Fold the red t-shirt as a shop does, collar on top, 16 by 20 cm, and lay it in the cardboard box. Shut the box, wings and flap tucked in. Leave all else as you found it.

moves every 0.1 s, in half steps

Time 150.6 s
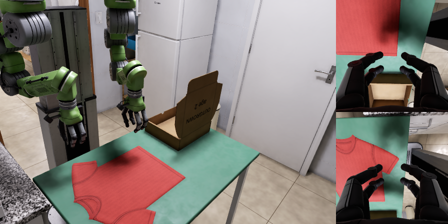C529 R417651451500600500426500567040t518472647i518528647m482528647r482472647e352609487 L474651484501600500426500567039t518528646i518472647m482472647r482527647e446613552

E542538
E554550
E546543
hold
hold
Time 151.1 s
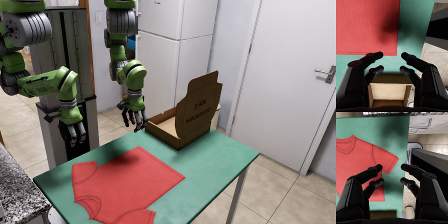C529 R417650452501600500426500567040t518472647i518528647m482528647r482472647e352609487 L474650485501600500426500567039t518528646i518472647m482472647r482527647e446612552

hold
hold
hold
hold
R508502486t500499500i500501500m500501500r500499500 L508508500t500501500i500499500m500499500r500501500
R517506467t500495500i500505500m500505500r500495500e538514497 L517516497t500505500i500494500m500494500r500506500
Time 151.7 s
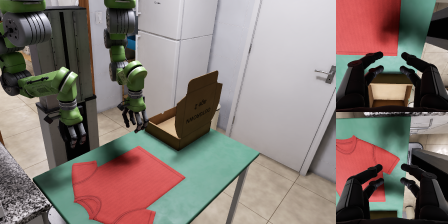C529 R418651450501600500426500567041t518471647i518528647m482528647r482472647e353609487 L475652484501600500426500567040t518528646i518472647m482472647r482528647e446613551

R524510454e552522491 L524522495t500505500e501504490
R526514451e553520487 L527524495i500496500m500496500e501504490
R528518447e528508490 L528528496r500502500e502514489
R528524447 L527534495
R526528448 L524534495
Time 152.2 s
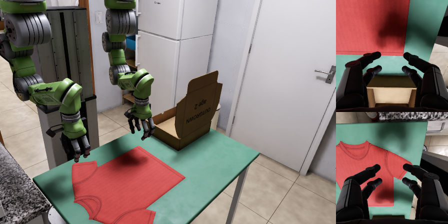C529 R424655437500600500426500567049t518467647i518533647m482533647r482467647e366612484 L481658483500600500426500567049t518533646i518467647m482467647r482533647e447616548

R526532451 L523536496
R524536454 L520540496
R521538460 L515542495
R517540470 L511542497
R515542475 L507540498
